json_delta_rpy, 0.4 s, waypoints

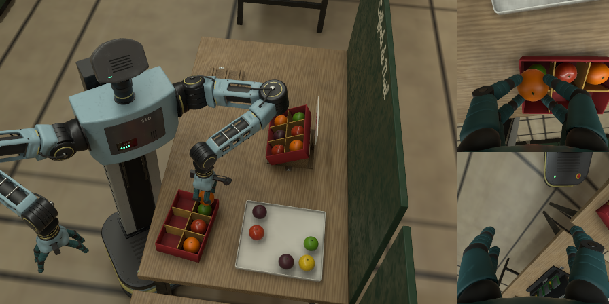R 387 -351 238, 0 0 -100, 0 100 0, 112, tips 19 -66 131, 19 66 131, -19 66 131, -19 -66 131. L 322 146 113, 1 1 -100, 71 -71 0, 29, tips 19 23 130, 19 -23 130, -19 -21 130, -19 22 130. Base. Camera 1198 -250 1581, -54 30 -79, 47 88 1

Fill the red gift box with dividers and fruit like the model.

{"right": {"position": {"x": 0.1, "y": -0.5, "z": -0.3}, "rotation": {"roll": 0.1, "pitch": -0.1, "yaw": 0.0}, "index": {"index_x": 0.0, "index_y": -0.1, "index_z": 0.0}, "middle": {"middle_x": 0.0, "middle_y": -0.1, "middle_z": 0.0}}, "left": {"position": {"x": -46.4, "y": -60.2, "z": -1.3}, "rotation": {"roll": -0.5, "pitch": 0.6, "yaw": 0.0}, "grip": 0.13, "thumb": {"thumb_x": -0.2, "thumb_y": -5.5, "thumb_z": -1.3}, "index": {"index_x": 0.0, "index_y": 9.6, "index_z": -2.8}, "middle": {"middle_x": 0.0, "middle_y": 8.2, "middle_z": -2.6}, "ring": {"ring_x": 0.0, "ring_y": -9.3, "ring_z": -2.8}}, "base": {"forward": 0.1, "left": 0.1, "turn_left": 0.0}}
